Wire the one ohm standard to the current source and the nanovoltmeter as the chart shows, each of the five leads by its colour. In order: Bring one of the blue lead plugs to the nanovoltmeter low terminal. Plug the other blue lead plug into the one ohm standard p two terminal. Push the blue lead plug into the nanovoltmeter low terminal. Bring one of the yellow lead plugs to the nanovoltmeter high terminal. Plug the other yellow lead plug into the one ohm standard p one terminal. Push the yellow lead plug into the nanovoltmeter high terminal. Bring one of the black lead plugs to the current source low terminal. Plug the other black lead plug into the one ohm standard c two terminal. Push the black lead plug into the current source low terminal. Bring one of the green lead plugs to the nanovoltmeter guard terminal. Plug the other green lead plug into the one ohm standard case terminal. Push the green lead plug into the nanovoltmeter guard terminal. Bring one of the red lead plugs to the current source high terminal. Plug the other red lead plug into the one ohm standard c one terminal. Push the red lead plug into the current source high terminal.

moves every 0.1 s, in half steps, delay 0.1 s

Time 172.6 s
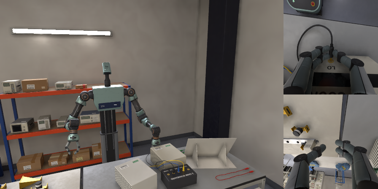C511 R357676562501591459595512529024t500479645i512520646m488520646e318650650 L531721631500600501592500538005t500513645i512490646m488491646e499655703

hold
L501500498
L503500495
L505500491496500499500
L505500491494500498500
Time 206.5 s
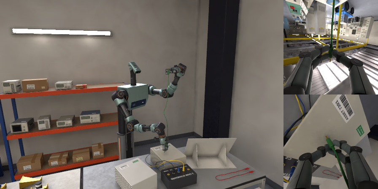C511 R549688590525594525531468589000t500490644i512512647m488499644e476647629 L556521595438509422578500438005t500511645i512489646m488489646e565581678

hold
Rt500504498i500493497m500504501
Rt500495500i500501498m500514502
Rt500489501i500507499m500516502
Rt500489501i500508500m500517502
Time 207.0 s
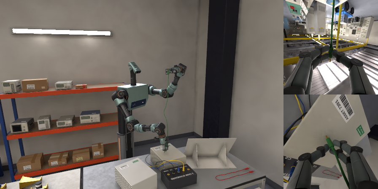C511 R549688590525594525531468589005t500488644i512513646m488506645e476646629 L556522595438509422578500438005t500511645i512489646m488489646e565581678

Rt500492501
Rt500497500
Ri500501500
hold
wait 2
R497498503503502497500
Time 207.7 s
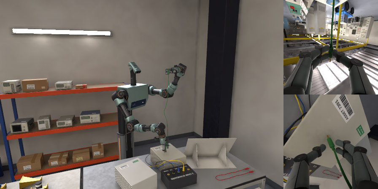C511 R549688590525593525531468589024t500479645i512520647m488520646e476646629 L556521595438509422578500438005t500511645i512489646m488489646e565581678

R496496502504502493500
R496496502507502490500
R497496503507502490500
hold
hold
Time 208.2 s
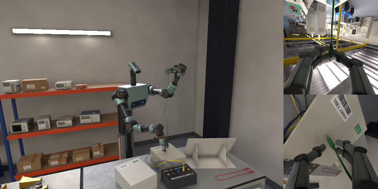C511 R549688590531590529530461587024t500479645i512520647m488520646e473648628 L556521595438509422578500438005t500511645i512489646m488489646e565581678

hold
hold
hold
R497498503t500503500i500496500m500496500
Rt500504500i500495500
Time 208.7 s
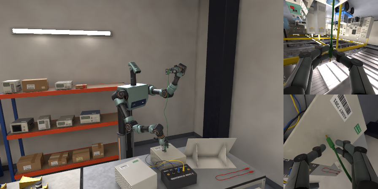C511 R549688590531590529530461587024t500479645i512520647m488520646e473648628 L556522595438509422578500438005t500511645i512489646m488489646e565581678

Rt500504500i500495500m500496500
Rt500504500i500495500m500495500
Rt500504500i500495500
Rt500504500i500495500m500495500
Rt500504500i500495500m500495500
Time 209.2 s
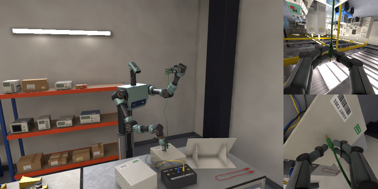C511 R549688590531590529530461587011t500485645i512513647m488514646e473648628 L556521595438509422578500438005t500511645i512489646m488489646e565581678

Rt500504500i500495500m500495500
Rt500499500i500500499m500495500
Ri500500499m500495500
Rt500501500i500498499m500498500
Rt500511496i500491497m500495497
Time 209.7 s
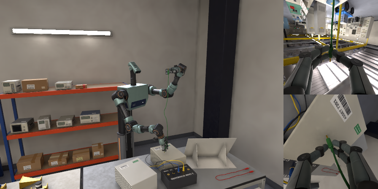C511 R549688590531590529530461587007t500485646i512512647m488507647e473648628 L556521595438509422578500438005t500511645i512489646m488489646e565581678

Rt500519492i500484494m500489494
Rt500524487i500479490m500485491
Rt500521489i500478490m500488494
R500492503t500520489i500478490m500492496
R500484503
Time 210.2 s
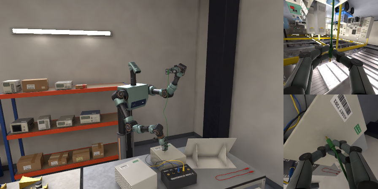C511 R549688590531590529530461587000t500491644i512512647m488498642e473648628 L556522595438509422578500438005t500511645i512489646m488489646e565581678

R499474501t500520489
R499468501
R499476501
hold
hold
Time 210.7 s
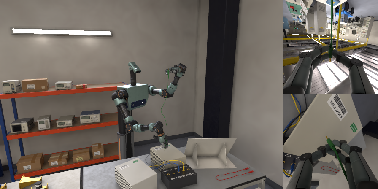C511 R549683590531590529530461587000t500492644i512512647m488498642e474647627 L556521595438509422578500438005t500511645i512489646m488489646e565581678

hold
hold
R497476497499504499500 L509492505500496500500
R497458486499510499500 L519490504500492500500
R490460458494524497500 L525496485499488499500
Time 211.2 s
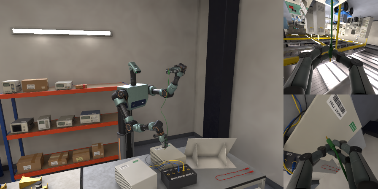C511 R549679589533590528532462587000t500492644i512512647m488498642e473647627 L557521595440510421580500439005t500511645i512489646m488489646e566580679

R485472431490540496500 L528504461497484500500
R482488413487548496500 L529516442500482500500
R481500409490548496500 L527522438500484500500
R479506407491546497500 L529526439500484500500
R481510412493542499500 L529526445500482500500
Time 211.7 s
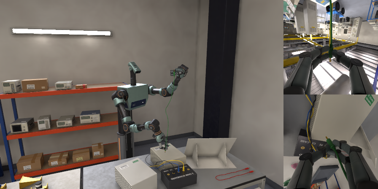C511 R545676568542591506561467572000t500492644i512512647m488498642e468646620 L566524582451509413587500451005t500511645i512489646m488489646e565578678

R483512413494540495500 L529526448500482500500
R483516413494538492500 L529528448497482500500
R484522414494544489500 L532532448497482500500
R493526420495550487500 L539536452500482500500
R507542436497552486500 L553544470500482500500
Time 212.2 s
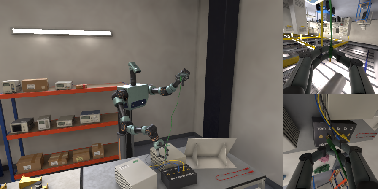C511 R541681543545588485582465544000t500492644i512512647m488498642e463643612 L575533566465508407594500465005t500511645i512489646m488489646e562575677

R518556457498550487500 L565550489500482500500
R516560482500534492500 L557548509500486500500
R511550500498516496500 L539538520500490500500
R503526506 L513520518500494500500
R497506506500502500500 L499504510
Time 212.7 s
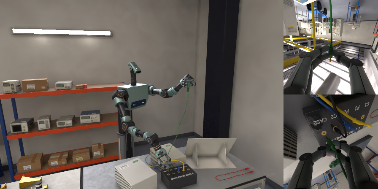C511 R545695534545584471589458518000t500492644i512512647m488498642e466642613 L589545564477509403597500477005t500511645i512489646m488489646e564580678

hold
R497498503
Lt500478489i500521489
L500498506
hold
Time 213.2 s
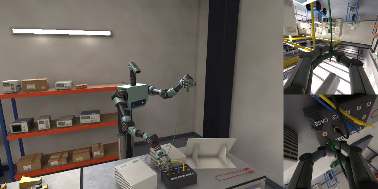C511 R544695534545584471589458517000t500492644i512512647m488498642e466642613 L588545564477509403597500477005t500512645i512489646m488489646e564582678

R500496506 L498496509
R500494506
hold
L497498506
hold
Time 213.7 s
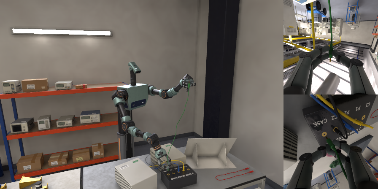C511 R544695535545584471589458518000t500492644i512512647m488498642e466642613 L588545564477509403597500477005t500512645i512489646m488489646e564582678

hold
hold
hold
hold
R500504503
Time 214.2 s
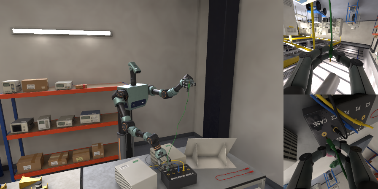C511 R545695534545584471589458518000t500492644i512512647m488498642e466642613 L588545564477509403597500477005t500512645i512489646m488489646e564582678

R500512503501500499500
R500512503
R499508501
R497508503
R499510504
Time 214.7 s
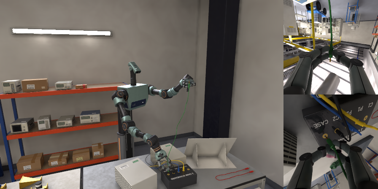C511 R545698534546584472589458517000t500492644i512512647m488498642e467641613 L588545564477509403597500477005t500512645i512489646m488489646e564582678

R499512504
R499512504
hold
hold
R499502504
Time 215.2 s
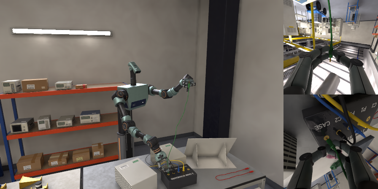C511 R545701534546584471589458517000t500492644i512512648m488498642e467641613 L588545564477509403597500477005t500512645i512489646m488489646e564582678

hold
hold
hold
R497506503
R497510503
R496512504500500500500
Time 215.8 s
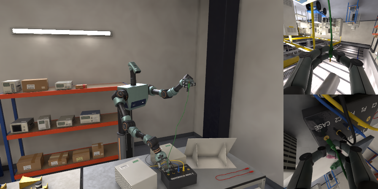C511 R545701534546584471589457517000t500492644i512512648m488498642e468641612 L588545564477509403597500477005t500512645i512489646m488489646e564582678

R497514503
R496514502
R494516503
R493520505
R493522502
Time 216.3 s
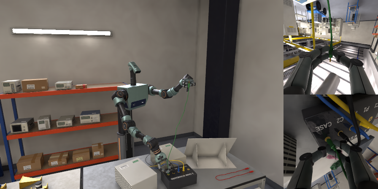C511 R545703534547584471588457518000t500493643i512513648m488498642e468641612 L588545565477509403597500477005t500512645i512489646m488489646e564582678

R493526502
R493528502
R494524503
hold
R494518503
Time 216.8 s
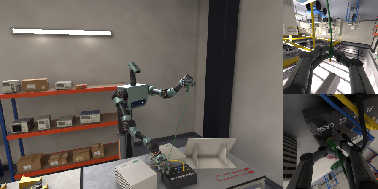C511 R544705534547583471588457518000t500494642i512514648m488499642e468640612 L588545565477509403597500477005t500512645i512489646m488489646e564582678

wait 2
R496510504
R497504503
R500498503
R500490503
hold
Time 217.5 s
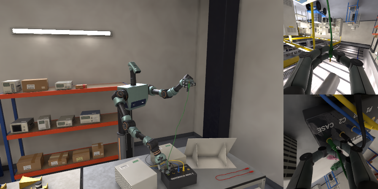C511 R544705534546584472589457517000t500494643i512514648m488499642e468640612 L588545564477509403597500477005t500512645i512489646m488489646e564582678

hold
Lt500477488i500520490
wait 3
Rt500516491i500478490m500494497
Rt500505496i500488494m500504500
Rt500492501i500501498m500516504
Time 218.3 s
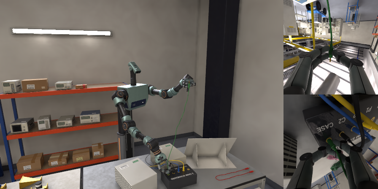C511 R544704534546584472589458517000t500493643i512514648m488499642e468641612 L588545564477509403597500477005t500512645i512489646m488489646e564582678

Rt500486502i500506499m500518504
Rt500486503i500508499m500518504
Ri500507500
Rt500497501i500503500
hold
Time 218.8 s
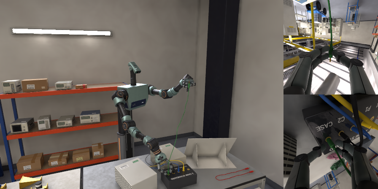C511 R545704534546584471589457517025t500478646i512521647m488519646e468640612 L588545564477509403597500477005t500512645i512489646m488489646e564582678

Ri500499500
hold
R499496504
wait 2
L499498507
R497490506 L506508520510496501500
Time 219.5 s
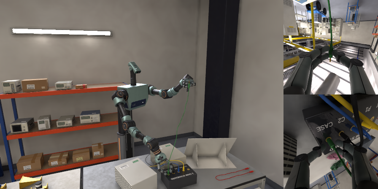C511 R544704534546584471589457517025t500478646i512520647m488520647e468641612 L588545564477509403597500477005t500512645i512489646m488489646e564582678

R499478510 L523534543531486504500
R499468516 L539554564548476507500
R500464524 L545562575557468506500
R498464531 L546564580557464506500
R499470537 L543568583555458505500
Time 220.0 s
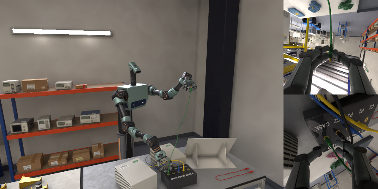C511 R544698536546584471589457517025t500478646i512520647m488520647e466643614 L596556575491537408599509494005t500512645i512489646m488489646e565586679

R497474541 L541570582550456505500
R498474547500498500500 L540574583546454507500
R489466541497496500500 L539580582537454507500
R478450526493492499500 L536586579527456506500
R466438510490486499500 L530590577519460509500
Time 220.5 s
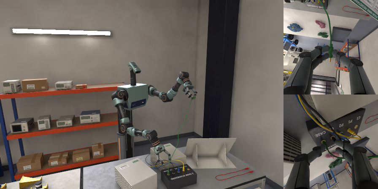C511 R543691547546584471589458519024t500478646i512520647m488520647e461649621 L608576598520572434592509538005t500512645i512489646m488489646e564593679

R459434497487482502500 L523594576509464511500
R452440493486482506500 L518594574502468513500
R443452502485480516500 L514600576495472517500
R440470518485482525500 L506596576489476517500
R436490531488486530500 L495598579488476519500
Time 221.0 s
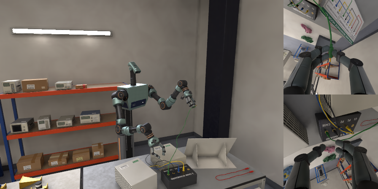C511 R531676547547583469586466537024t500478646i512520647m488520647e450651619 L614602618530579447574516566005t500512645i512489646m488489646e561617685

R435500535491488530500 L483594577488480519500
R432502532493484526500 L472594575492482520500
R429502530494478521500 L465594571495482523500
R427500528494474519500 L460592567498480523500
R426498530492474520500 L457596567498480523500
